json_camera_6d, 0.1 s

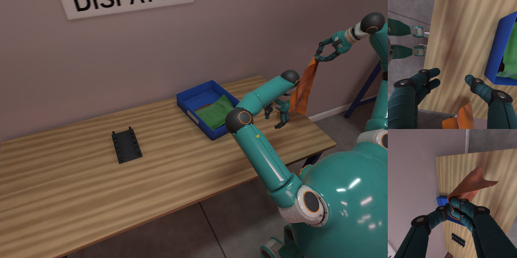R 561 -327 1067, -35 23 91, 36 93 -10, 0, tips 0 -6 146, 12 3 147, -12 3 148. L 363 -39 1089, -2 65 76, -60 -61 51, 47, tips 0 33 146, 12 -31 147, -12 -31 147. Base. Camera 977, 1 -69 -72
{"right": {"position": [0.561, -0.327, 1.067], "rotation": [0.869, -0.289, 0.402, 0.355, 0.930, -0.099], "gripper": 0.000, "thumb": [0.000, -0.006, 0.146], "index": [0.012, 0.003, 0.147], "middle": [-0.012, 0.003, 0.148]}, "left": {"position": [0.363, -0.039, 1.089], "rotation": [-0.799, 0.446, -0.403, -0.601, -0.612, 0.514], "gripper": 0.047, "thumb": [0.000, 0.033, 0.146], "index": [0.012, -0.031, 0.147], "middle": [-0.012, -0.031, 0.147]}, "base": [0.000, 0.000, 0.000]}

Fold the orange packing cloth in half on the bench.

{"right": {"position": [0.559, -0.327, 1.066], "rotation": [0.887, -0.239, 0.396, 0.305, 0.945, -0.115], "gripper": 0.000, "thumb": [0.000, 0.008, 0.139], "index": [0.012, -0.008, 0.142], "middle": [-0.012, -0.009, 0.142]}, "left": {"position": [0.360, -0.038, 1.092], "rotation": [-0.799, 0.467, -0.380, -0.602, -0.613, 0.512], "gripper": 0.070, "thumb": [0.000, 0.044, 0.146], "index": [0.012, -0.043, 0.147], "middle": [-0.012, -0.043, 0.147]}, "base": [0.000, 0.000, 0.000]}
